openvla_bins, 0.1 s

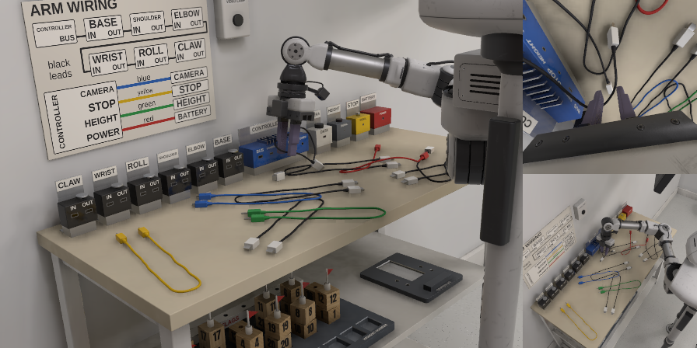R 59 -57 1423, -8 98 18, 66 19 -72, 25. Base. Camera 460, -6 -95 -31

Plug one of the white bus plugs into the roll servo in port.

126 134 128 128 125 128 58 128 128 128
